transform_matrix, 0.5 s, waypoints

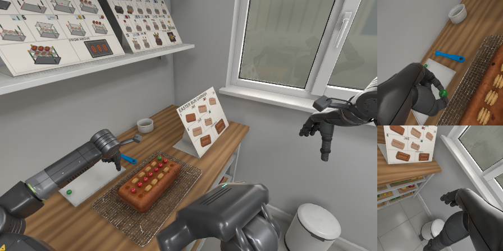R 422 -277 351, 0 0 -100, 100 0 0, 96, tips 15 -12 123, 21 106 124, 4 106 125, -13 107 122, -28 104 102. L 512 398 141, 1 0 -100, -86 -51 -1, 6, tips 15 -32 124, 16 -61 125, 7 -45 63, -10 -42 56, -22 -41 51. Base. Camera -32 73 679, 85 5 -52, 5 -100 0
right matrix: 0.002 1.000 0.002 0.422 1.000 -0.002 0.001 -0.277 0.001 0.002 -1.000 0.351; gripper: 0.096; thumb: 0.015 -0.012 0.123; index: 0.021 0.106 0.124; middle: 0.004 0.106 0.125; ring: -0.013 0.107 0.122; little: -0.028 0.104 0.102
left matrix: 0.506 -0.863 0.010 0.512 -0.863 -0.506 0.001 0.398 0.004 -0.009 -1.000 0.141; gripper: 0.006; thumb: 0.015 -0.032 0.124; index: 0.016 -0.061 0.125; middle: 0.007 -0.045 0.063; ring: -0.010 -0.042 0.056; little: -0.022 -0.041 0.051
base: 0.000 0.000 0.000

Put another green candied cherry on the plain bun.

right matrix: 0.002 1.000 -0.001 0.422 1.000 -0.002 0.001 -0.276 0.001 -0.001 -1.000 0.351
left matrix: 0.354 -0.935 0.001 0.448 -0.935 -0.354 -0.002 0.346 0.002 0.000 -1.000 0.122; gripper: 0.000; thumb: 0.016 -0.042 0.121; index: 0.017 -0.052 0.122; middle: 0.007 -0.044 0.064; little: -0.021 -0.040 0.052
